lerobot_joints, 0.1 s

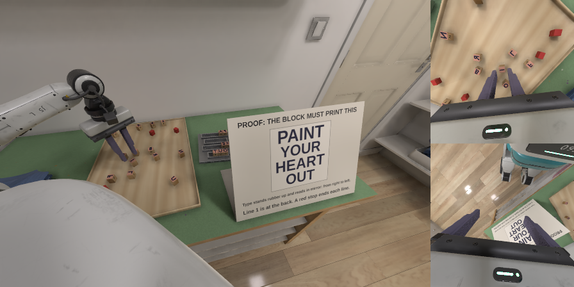R joints 155 31 -114 94 -36 101 -123, 343 -146 377, 0 0 -100, 0 100 0, 128. L joints 117 110 -107 116 -95 100 -84, 271 523 66, 1 0 -100, -100 2 -1, 31. Torso joints 290. Base. Head 34 43. Camera 139 46 465, 61 41 -68, 56 -83 0
{"right_j1.pos": 155.1, "right_j2.pos": 30.7, "right_j3.pos": -113.9, "right_j4.pos": 94.0, "right_j5.pos": -35.7, "right_j6.pos": 101.3, "right_j7.pos": -123.2, "right_grip.pos": 100, "left_j1.pos": 116.6, "left_j2.pos": 110.1, "left_j3.pos": -107.2, "left_j4.pos": 116.0, "left_j5.pos": -94.6, "left_j6.pos": 100.4, "left_j7.pos": -84.1, "left_grip.pos": 24, "t1.pos": 289.9, "forward.pos": 0.0, "left.pos": 0.0, "turn_left.pos": 0.0, "pan.pos": 33.8, "tilt.pos": 42.5}

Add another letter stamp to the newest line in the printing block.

{"right_j1.pos": 155.1, "right_j2.pos": 30.7, "right_j3.pos": -113.9, "right_j4.pos": 94.1, "right_j5.pos": -35.7, "right_j6.pos": 101.3, "right_j7.pos": -123.2, "right_grip.pos": 100, "left_j1.pos": 115.8, "left_j2.pos": 110.4, "left_j3.pos": -107.9, "left_j4.pos": 116.3, "left_j5.pos": -95.4, "left_j6.pos": 99.1, "left_j7.pos": -84.4, "left_grip.pos": 24, "t1.pos": 290.0, "forward.pos": 0.0, "left.pos": 0.1, "turn_left.pos": 0.0, "pan.pos": 33.7, "tilt.pos": 42.5}
